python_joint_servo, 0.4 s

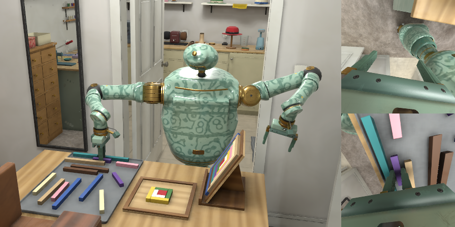R joints 114 106 -113 129 113 -103 -26, 300 -461 30, 0 -1 -100, 99 -13 0, 16. L joints 30 112 -27 138 142 -91 47, 259 361 111, -22 -15 -96, -21 -96 19, 110. Torso joints 275. Base. Camera 1842 -63 806, -94 -5 -33, -6 100 2
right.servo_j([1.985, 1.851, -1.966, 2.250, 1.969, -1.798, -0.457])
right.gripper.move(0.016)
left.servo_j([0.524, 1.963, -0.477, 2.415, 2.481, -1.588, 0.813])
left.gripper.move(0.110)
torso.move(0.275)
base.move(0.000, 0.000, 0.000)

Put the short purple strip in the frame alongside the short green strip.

right.servo_j([1.972, 1.822, -1.860, 2.265, 2.084, -1.896, -0.378])
right.gripper.move(0.009)
left.servo_j([0.522, 1.962, -0.476, 2.414, 2.482, -1.589, 0.814])
